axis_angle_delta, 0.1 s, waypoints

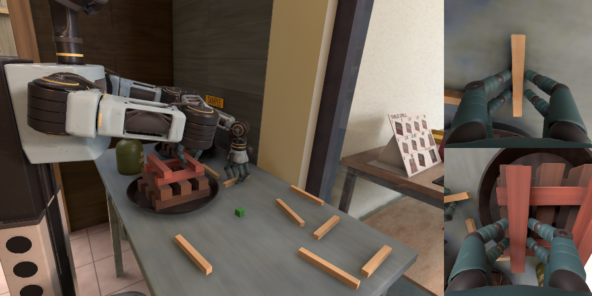R 379 76 981, 0 0 -100, -96 -28 0, 23, tips 19 -19 130, 19 20 131, -19 19 131, -19 -20 130. L 592 97 865, 0 -1 -100, 44 -90 0, 20, tips 19 18 131, 19 -18 131, -19 -18 131, -19 19 131. Base. Camera 219 -776 1321, 31 90 -32, 95 -31 5

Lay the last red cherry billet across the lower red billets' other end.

right position: 0.0 0.0 -0.2; rotation: -0.08 -0.12 -0.99 0.5; gripper: 2.8; thumb: 0.0 -0.3 0.0; index: 0.0 0.4 0.0; middle: 0.0 0.4 0.0; ring: 0.0 -0.4 0.0
left position: 0.0 0.0 0.0; rotation: 0.02 -0.31 -0.95 0.7; gripper: 1.1; thumb: 0.0 -0.5 0.0; index: 0.0 0.6 0.0; middle: 0.0 0.5 0.0; ring: 0.0 -0.5 0.0
base: 0.0 0.0 0.0
